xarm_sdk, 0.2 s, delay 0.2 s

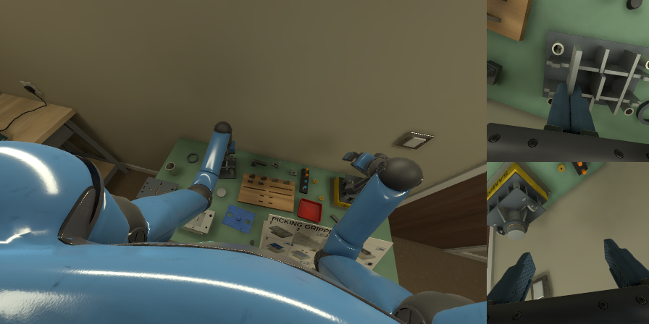R 501 -289 384, 61 -10 -79, 38 91 18, 94. L 572 242 112, 0 0 -100, -26 97 0, 6. Base. Camera 97 19 902, 51 14 -85, 27 -96 0
right.set_servo_cartesian([500.8, -289.3, 384.3, 167.4, 36.1, 149.5])
right.set_gripper_position(850)
left.set_servo_cartesian([572.0, 242.3, 112.4, 179.9, -0.2, -164.9])
left.set_gripper_position(51)
base.move(0.0, 0.0, 0.0)

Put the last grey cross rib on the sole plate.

right.set_servo_cartesian([500.3, -289.8, 384.4, 167.4, 36.2, 149.5])
left.set_servo_cartesian([572.5, 244.4, 98.4, 179.8, -0.1, -163.2])
left.set_gripper_position(0)
base.move(-0.2, 0.1, 0.0)
